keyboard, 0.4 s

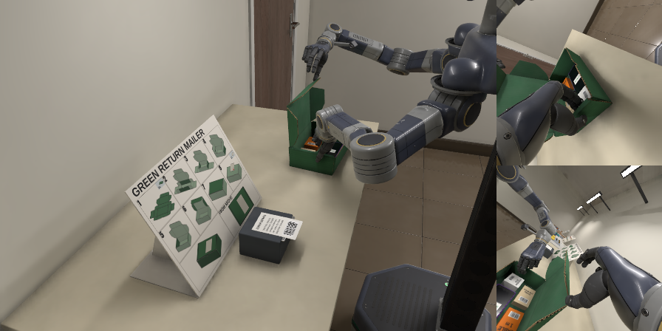R 226 470 1418, -34 78 -53, -31 -63 -72, 71, tips 15 4 124, 24 90 125, 6 90 125, -10 40 66, -21 39 60. L 228 683 1183, -30 94 15, -46 0 -89, 7, tips 15 -34 123, 24 -56 125, 6 -55 125, -10 -43 56, -22 -42 51. Base. Camera 742, -1 51 86, 100 2 0

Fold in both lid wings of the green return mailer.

R> f2 w14 i3 e9 l11 x2 thumb 0 1 1 L> d11 r34 s12 z5 thumb -2 6 1 index 1 -5 1 middle 0 -7 1
